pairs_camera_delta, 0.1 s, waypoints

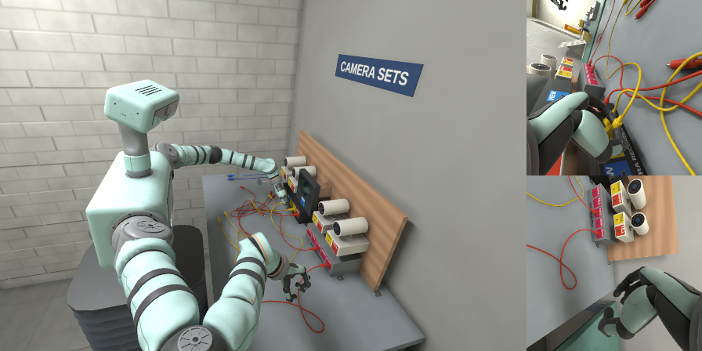R 98 319 647, 26 96 10, 77 -27 58, 11, tips 14 22 91, 15 56 92, 6 36 62. L 109 144 1256, 32 76 57, -33 -47 82, 1, tips 15 -28 90, 16 -47 91, 5 -38 53. Base. Camera 779, 5 -87 -48

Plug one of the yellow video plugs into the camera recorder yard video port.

R: position x=+0 y=+0 z=-1 grip=+1 thumb thumb_x=+0 thumb_y=+0 thumb_z=+0 index index_x=+0 index_y=+0 index_z=+0 middle middle_x=+0 middle_y=+0 middle_z=+0 | L: position x=+1 y=+13 z=+10 rotation rx=-0.2 ry=+3.6 rz=+1.8 grip=-1 thumb thumb_x=+2 thumb_y=-14 thumb_z=-7 index index_x=+2 index_y=+13 index_z=-9 middle middle_x=+0 middle_y=+1 middle_z=+0 | base forward=+1 left=-1 turn_left=+0.0
